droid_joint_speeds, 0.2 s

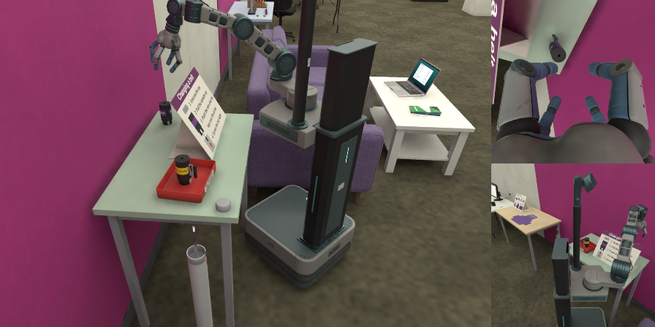R joints 9 -75 42 37 42 77 -3, 525 441 310, 27 25 -93, 84 40 36, 80, tips 0 -49 158, 50 0 158, 0 49 158, -49 0 158. Torso joints 586. Base. Camera -898 1207 833, 62 -55 -56, -67 -75 0

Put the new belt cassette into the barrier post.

[-0.25, 0.42, 0.32, -0.15, -0.16, 0.25, 0.16, 0.50, 0.000, 0.000, 0.000, 0.000, 0.000, 0.000, 0.000, 0.000, 0.000, 0.000, 0.000, 0.000, 0.000, 0.000, 0.000, 0.00]
